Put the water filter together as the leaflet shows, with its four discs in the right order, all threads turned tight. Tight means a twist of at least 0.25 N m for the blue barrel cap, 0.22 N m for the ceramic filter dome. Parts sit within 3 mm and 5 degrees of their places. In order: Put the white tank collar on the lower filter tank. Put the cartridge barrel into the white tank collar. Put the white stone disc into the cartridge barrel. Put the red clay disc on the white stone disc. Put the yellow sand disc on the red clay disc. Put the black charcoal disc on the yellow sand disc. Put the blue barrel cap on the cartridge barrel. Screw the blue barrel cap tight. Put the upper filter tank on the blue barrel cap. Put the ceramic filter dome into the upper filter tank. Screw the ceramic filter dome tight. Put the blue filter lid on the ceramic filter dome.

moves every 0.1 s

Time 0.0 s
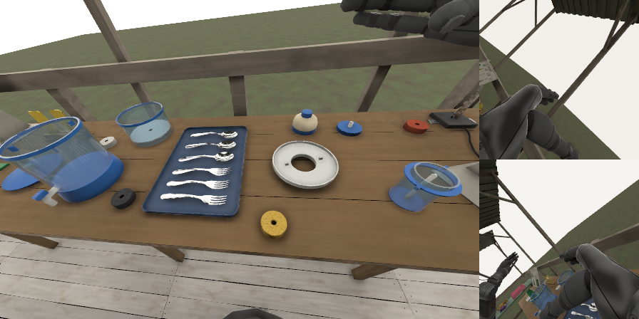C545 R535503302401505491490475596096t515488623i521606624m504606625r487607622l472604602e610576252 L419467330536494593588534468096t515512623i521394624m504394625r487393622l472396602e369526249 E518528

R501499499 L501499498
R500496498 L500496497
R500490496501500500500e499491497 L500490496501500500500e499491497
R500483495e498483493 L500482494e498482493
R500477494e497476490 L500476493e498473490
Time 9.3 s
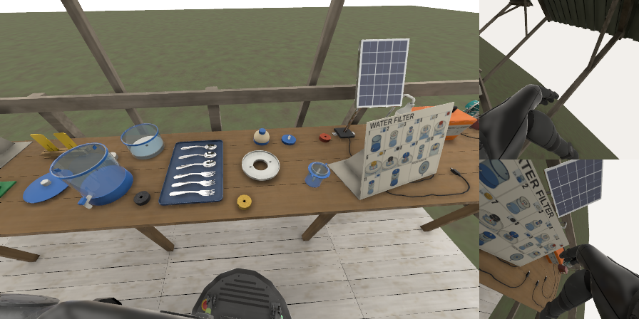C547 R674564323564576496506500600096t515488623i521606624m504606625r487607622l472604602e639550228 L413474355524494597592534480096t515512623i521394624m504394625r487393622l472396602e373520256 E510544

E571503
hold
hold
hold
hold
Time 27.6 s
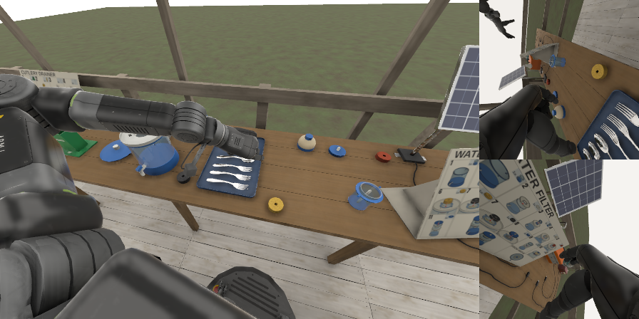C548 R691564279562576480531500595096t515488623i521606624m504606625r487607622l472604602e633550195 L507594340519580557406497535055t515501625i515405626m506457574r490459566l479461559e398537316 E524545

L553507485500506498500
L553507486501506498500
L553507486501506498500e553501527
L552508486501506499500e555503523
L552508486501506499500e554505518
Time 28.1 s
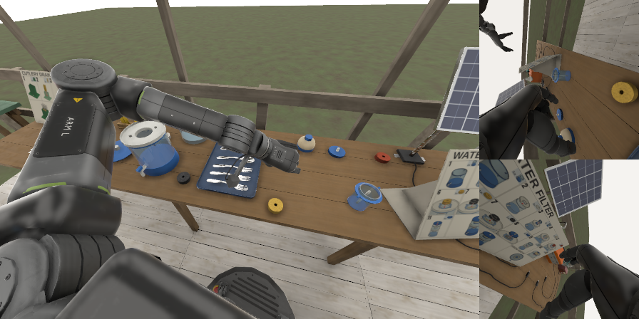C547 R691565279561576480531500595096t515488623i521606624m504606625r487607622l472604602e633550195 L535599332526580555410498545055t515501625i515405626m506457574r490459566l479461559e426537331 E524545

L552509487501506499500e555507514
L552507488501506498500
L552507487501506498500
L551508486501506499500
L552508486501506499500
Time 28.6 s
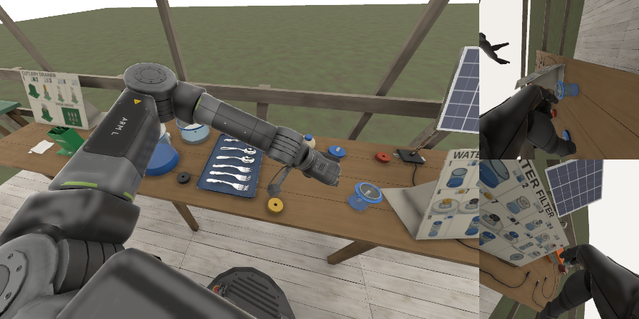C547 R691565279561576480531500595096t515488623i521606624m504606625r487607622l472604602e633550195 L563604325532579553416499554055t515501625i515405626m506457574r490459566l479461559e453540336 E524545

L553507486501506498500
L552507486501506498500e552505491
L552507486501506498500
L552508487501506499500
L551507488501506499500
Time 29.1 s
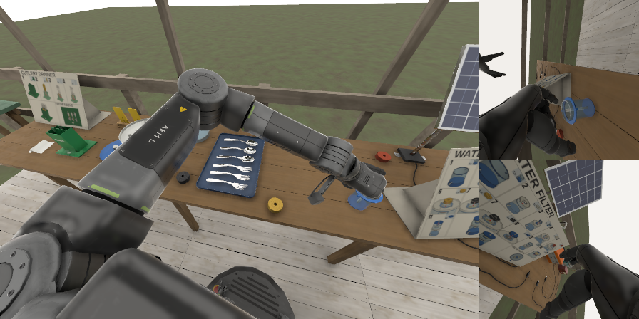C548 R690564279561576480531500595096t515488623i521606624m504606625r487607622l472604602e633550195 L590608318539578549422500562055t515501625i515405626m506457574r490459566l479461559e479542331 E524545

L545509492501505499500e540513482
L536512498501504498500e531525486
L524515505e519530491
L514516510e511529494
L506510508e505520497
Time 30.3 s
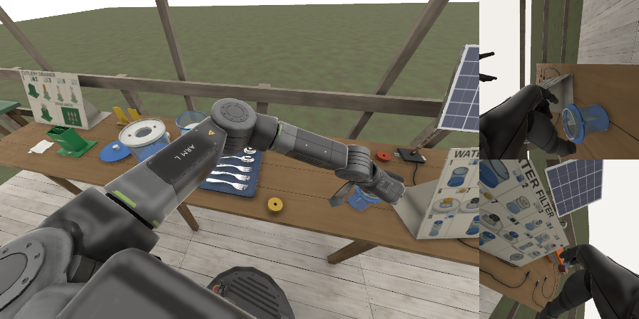C548 R690564279561576480531500595096t515488623i521606624m504606625r487607622l472604602e633550195 L605616318542577548425500566055t515501625i515405626m506457574r490459566l479461559e494555324 E524545

hold
hold
L498499499
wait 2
L502504503500501500500e504510497
L505510507e504520496
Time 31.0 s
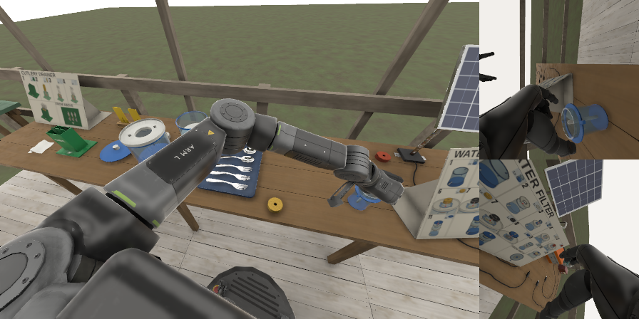C548 R690564279561576480531500595096t515488623i521606624m504606625r487607622l472604602e633550195 L605616319543577548425500566055t515501625i515405626m506457574r490459566l479461559e493556325 E524545

L506513508e506526494
L506511507e505524494
L503506504501500500500e504514495
hold
hold
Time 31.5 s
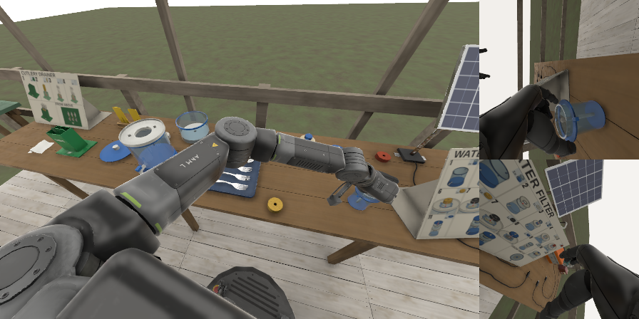C548 R690565279561576480531500595096t515488623i521606624m504606625r487607622l472604602e633550195 L608621322543577548425500567055t515501625i515405626m506457574r490459566l479461559e495565323 E524545

hold
hold
Lt500495500i501504500
Lt500489500i501510500
Lt500489500i500510500
Lt500489500i500498500
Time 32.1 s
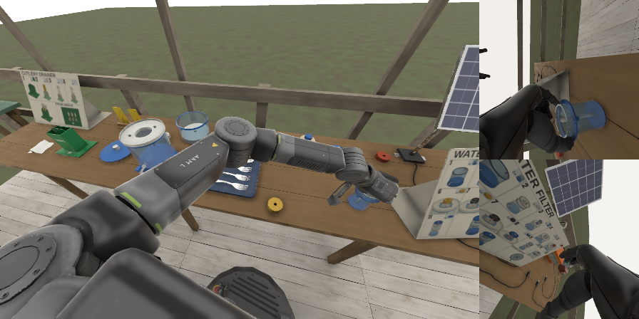C548 R690565279561576480531500595096t515488623i521606624m504606625r487607622l472604602e633550195 L608621322543577548425500567041t515491625i515414626m506457574r490459566l479461559e495565323 E524545

Lt500490500
Lt500499500i500504500
Lt501496500i501514500m500500498r500500498l500500498
Lt501490499i501520499m500500497r500500497
L497492498t501486498i501515499m500500497l501500497e498501501
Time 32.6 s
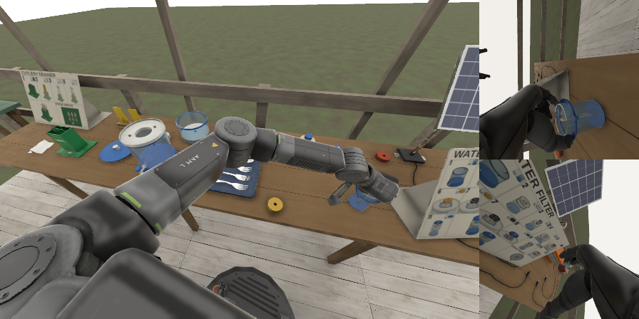C548 R690565279561576480531500595096t515488623i521606624m504606625r487607622l472604602e633550195 L608621322543577548425500567038t515489625i515414626m506457572r490459563l478460557e495565323 E524545

L493479495t501484498i501515499m500500497r500500497e493502504
L482469495500499500500m500500497r500500497l501499498e482503510
L467468500500498500500m500500497l500500498e470499517
L454474507500496500500i501516499m500500497r500500497l500500498e460494521
L448479512500495500500
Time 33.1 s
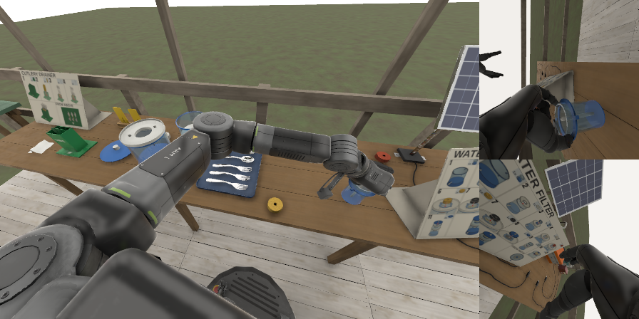C548 R690565279561576480531500595096t515488623i521606624m504606625r487607622l472604602e633550195 L593609322541576550423499564038t515488624i515414626m506457567r490460559l479460554e482565329 E524545

L446483514500495500500m500500497r500499497l500499498
L445485515499494500500
L445485515500494500500
L445485514500495500500m500499498r499499499l500499498
L445485514500495500500e449488505
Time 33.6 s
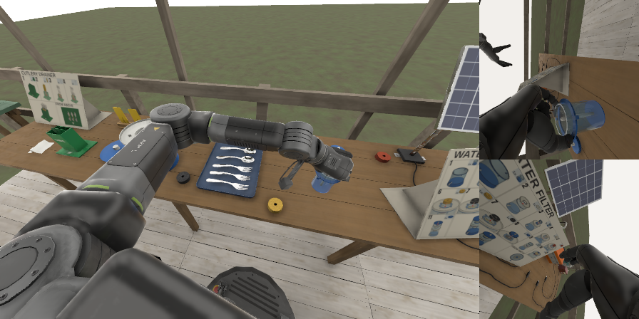C548 R691565279561576480531500595096t515488623i521606624m504606625r487607622l472604602e633550195 L569602329537576553418500557038t515488624i515414626m506456564r490458557l478459552e457562336 E524545

L445485514499495501500
L444486515499494501500m500499499r500499499
L445485515500494500500
L445486514500495500500
L445485514500495501500
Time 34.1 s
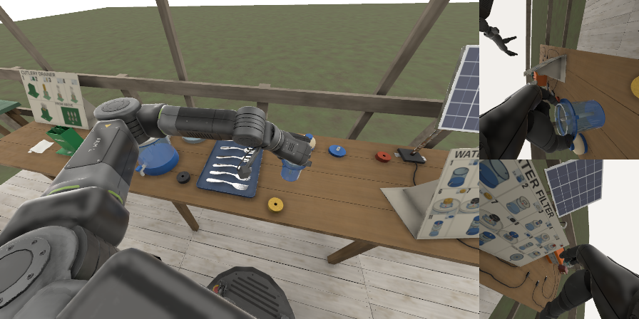C548 R691564279561576480531500595096t515488623i521606624m504606625r487607622l472604602e633550195 L539594337531576557412500548038t515488624i515414626m506455562r490457556l478458551e429557334 E524545

L445485514500495501500
L445486515499495501500
L445486515499494500500
L445485515500494500500e452490470
L445485515500495500500e455492467
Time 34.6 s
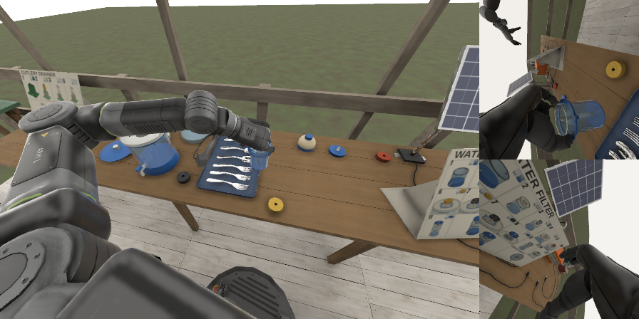C548 R691564279561576480531500595096t515488623i521606624m504606625r487607622l472604602e633550195 L512587345525576559408500540038t515488624i515414626m506455562r490457556l478458551e403553322 E524545

L445485515500495500500e457495464
L445485515500495500500e460497462
L446485515500494500500
L446486515499494500500
L446486515499495501500
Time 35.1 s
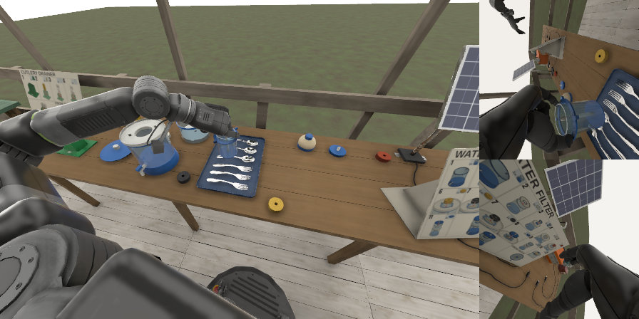C548 R691564279561576480531500595096t515488623i521606624m504606625r487607622l472604602e634550195 L487581351521576561405500532038t515488624i515414626m506455562r490457556l478458551e384551303 E524545

L446486516500495501500t500485499
L446486516500494500500
L446486515500494500500
L446486515500494500500
L446486515500495501500
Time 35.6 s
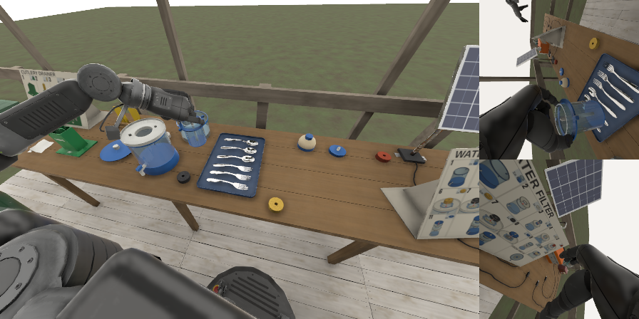C548 R691564279562576480531500595096t515488623i521606624m504606625r487607622l472604602e634550195 L457573360514576563402500522038t515488625i515414626m506455562r490457556l478458551e375552286 E524545

L446486516500495501500
L447486516500495500500
L447486516499494500500
L446486516499494500500e497504493
L446488517500494501500
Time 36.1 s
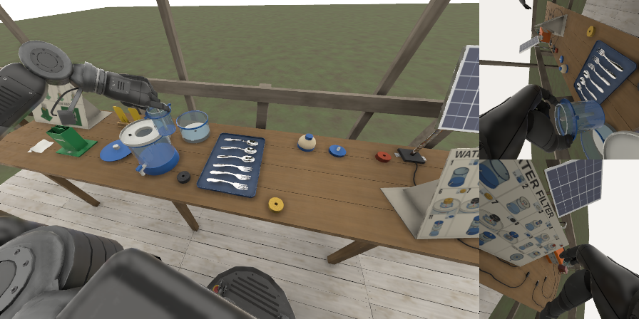C548 R691564279562576480531500595096t515488623i521606624m504606625r487607622l472604602e634550195 L429566367509577564401501513038t515488625i515414626m506455562r490457556l478458551e372553278 E524545

L447491519500494501500
L448494520500494501500
L451498521500495500500
L456504520500495500500
L467511515
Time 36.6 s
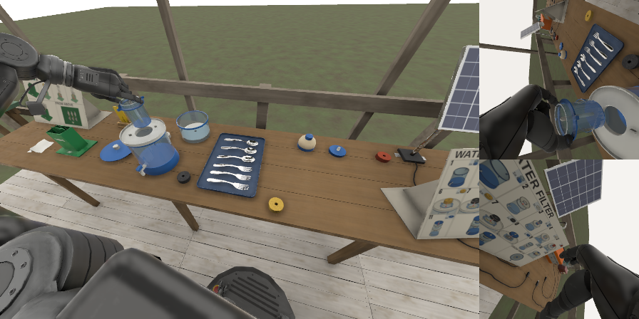C548 R691564279562576480531500595096t515488623i521606624m504606625r487607622l472604602e634550195 L404566377503577564400501504038t514488625i515414626m506455562r490457556l478458551e373553279 E524545

L482518508500498501500
L494517503
L499509501
hold
hold
hold
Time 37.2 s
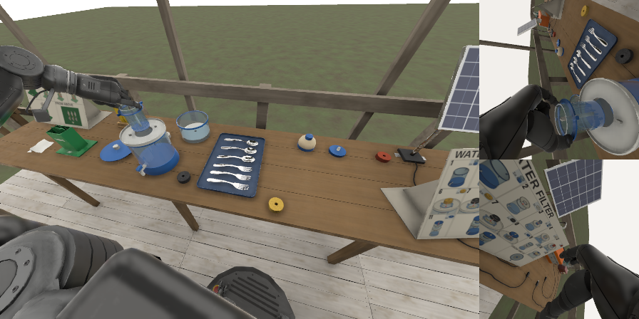C548 R691564279562576480531500595096t515488623i521606624m504606625r487607622l472604602e634550195 L401571378502577564400500503038t514488625i515414626m506455562r490457556l478458551e373553278 E524545

hold
L501500500
L502500500
hold
L502499500
hold
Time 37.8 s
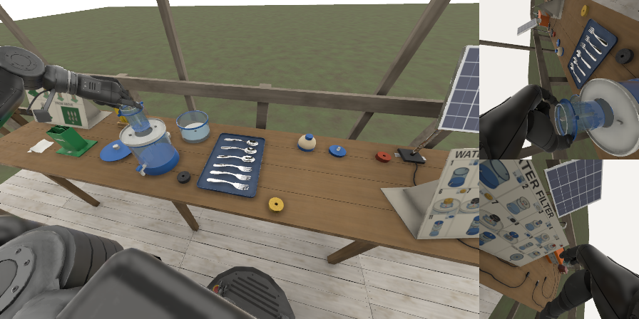C548 R691564279562576480531500595096t515488623i521606624m504606625r487607622l472604602e634550195 L402571378502577564400500503038t514488625i515414626m506455562r490457556l478458551e373553278 E524545

hold
L499502500499500500500
L499505500498500500500
L499509500
L500512500
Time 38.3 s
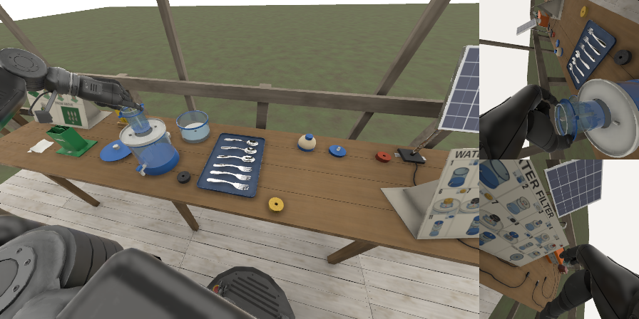C548 R691564279562576480531500595096t515488623i521606624m504606625r487607622l472604602e634550195 L401573378502578563400500503038t514488625i515414626m506455562r490457556l478458551e373553279 E524545

L500514500
L500516500
L501521500
L501525500
L500527500
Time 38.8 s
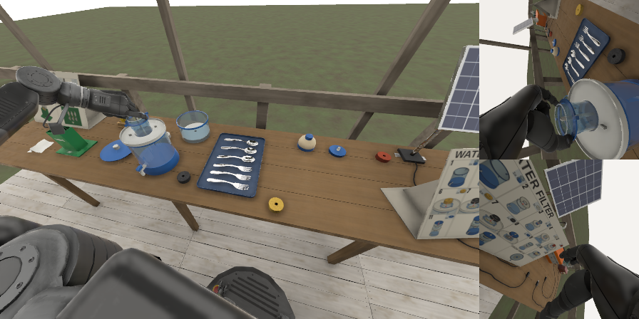C548 R691564279562576480531500595096t515488623i521606624m504606625r487607622l472604602e634550195 L401584378502578563400500503038t514488625i515414626m506455562r490457556l478458551e372553277 E524545

L500526500
L500522500
L500516500
L500512500
L501510500
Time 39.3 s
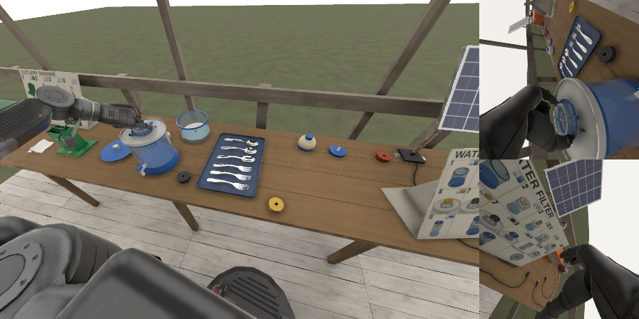C548 R691564279562576480531500595096t515488623i521606624m504606625r487607622l472604602e634550195 L401594378502578563400500503038t514488625i515414626m506455562r490457556l478458551e372553276 E524545

hold
hold
hold
Lt500492500i501508500
L500498500t499500500i500500499
L500497500t500501500i500499500
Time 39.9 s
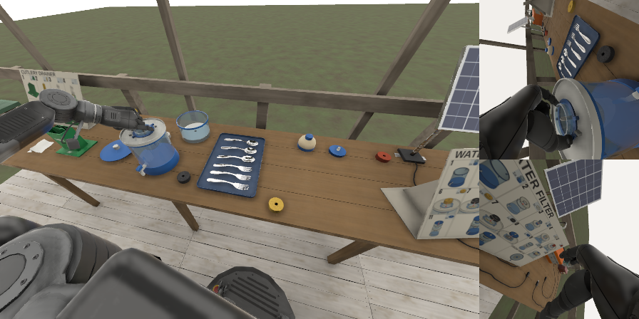C548 R691564279562576480531500595096t515488623i521606624m504606625r487607622l472604602e634550195 L401596378502578563400500503039t514488625i515414626m506455562r490457556l478458551e372553276 E524545

L500495500t500502500i500498500
L501485501t500502500i500498501e500502502
L504475502t500503500i500497500e501502505
L517472508499504500500t500508500i500496500m500501504r500500503l500501503e504501515
L531479513498509500500i500498500m500502507r500501504
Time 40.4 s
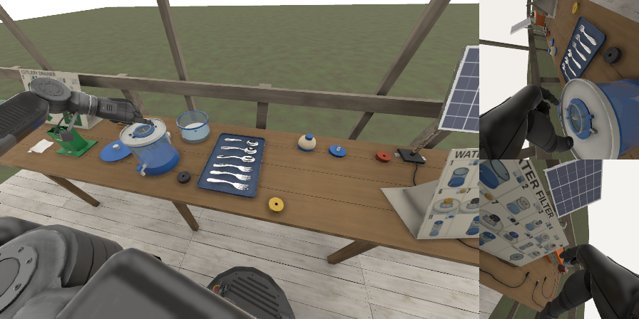C548 R691564279562576480531500595096t515488623i521606624m504606625r487607622l472604602e634550195 L404588379503578562400500505046t514493625i515409626m506455563r490457557l478459551e373554278 E524545

L543487519497512501500t501505500i500499500m500501508r500502507l501502506
L547494521497513501500m500500506l500501503
L548498521497513501500m500500505r500499503
L544498519498513500500r500500502l500500502
L537498516498510500500r500500502
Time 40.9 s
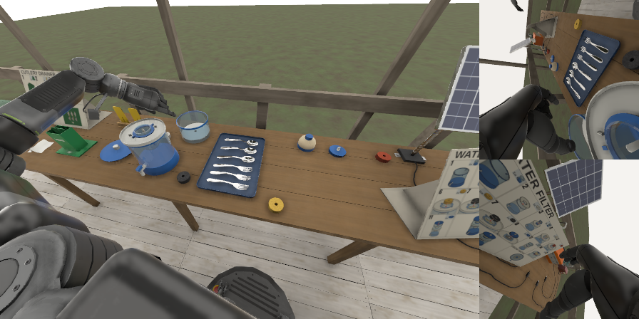C548 R691564279562576480531500595096t515488623i521606624m504606625r487607622l472604602e634550195 L426584389515581556404500527050t515498625i515408626m506457573r490459564l478460556e381552297 E524545

L527498512499507500500
L514499506499504500500r500501501l501500502
Lr500501501
L500499499
hold
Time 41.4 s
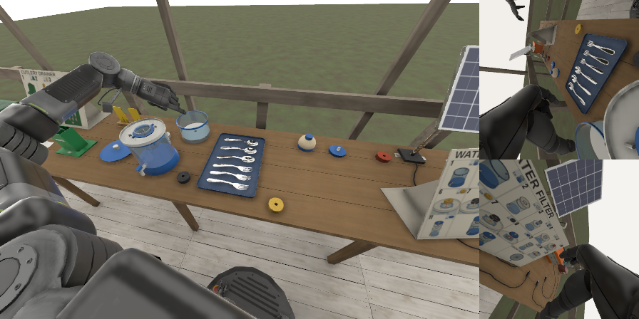C548 R691564279562576480531500595096t515488623i521606624m504606625r487607622l472604602e634550195 L434584392519582554406500534050t515498625i515408626m506457574r490460566l479461559e385551304 E524545

hold
hold
hold
L499499499
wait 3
B502503502
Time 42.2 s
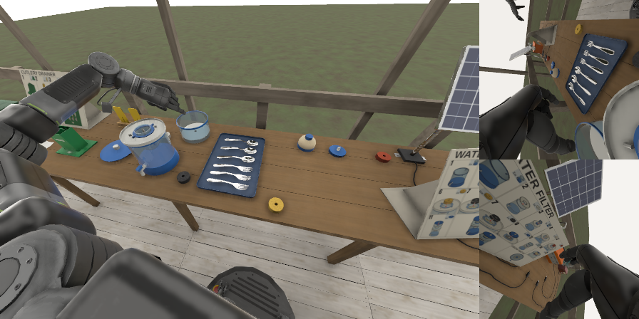C548 R691564279562576480531500595096t515488623i521606624m504606625r487607622l472604602e634550195 L434584392519582554406500533050t515498625i515408626m506457574r490460566l479461559e385551304 E524545

B507511507
B515523514
B523534522
B528544528
L497504505 B532550532
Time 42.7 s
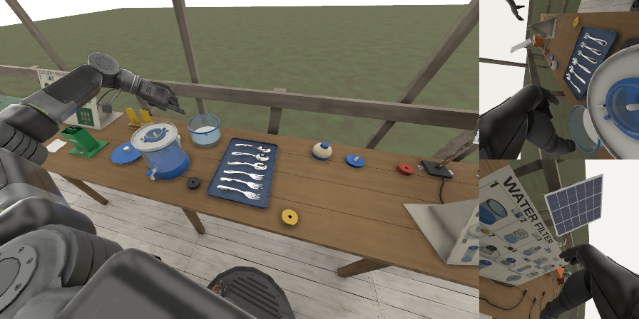C547 R690564280561576481530500595096t515488623i521606624m504606625r487607622l472604602e633550196 L433584393519582554406500533050t515498625i515408626m506457574r490460566l479461559e384551305 E524545

L498501502500500500500 B533553532
B533552532
B531548530
B526540526
B520531520
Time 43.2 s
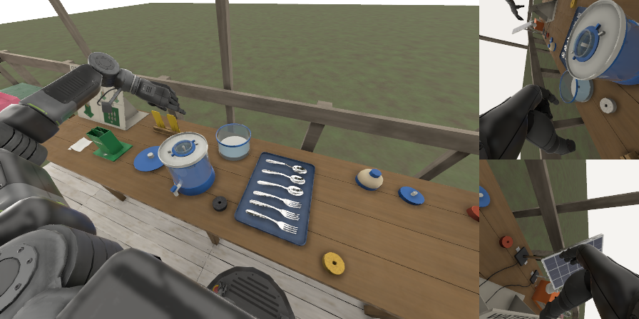C548 R691564278562576480531500595096t515488623i521606624m504606625r487607622l472604602e634550194 L433585392519582554406500533050t515498625i515408626m506457574r490460566l479461559e386551302 E524545

B512519512
hold
hold
hold
L501499500
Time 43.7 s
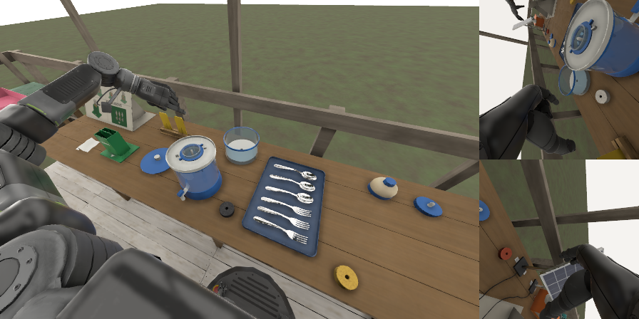C548 R691564278561576480531500595096t515488623i521606624m504606625r487607622l472604602e633550195 L434583392519582554406500533050t515498625i515408626m506457574r490460566l479461559e385551304 E524545

hold
hold
hold
hold
hold
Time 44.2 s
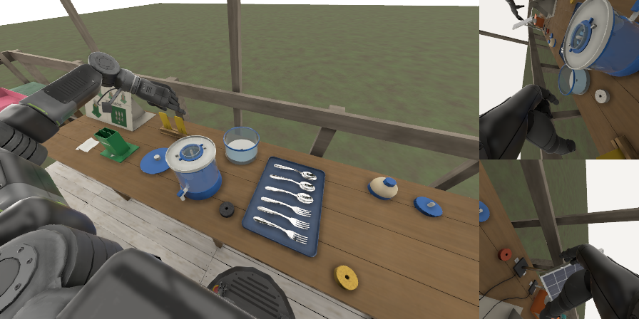C548 R691564279562576480531500595096t515488623i521606624m504606625r487607622l472604602e634550194 L433584392519582554406500533050t515498625i515408626m506457574r490460566l479461559e385551303 E524545

hold
L501501500t500502500i500499500
L506509504500501500500
L513519509500502500500t500496500i500504500r500500499
L521529514500503500500t500500499i500501500r500499500
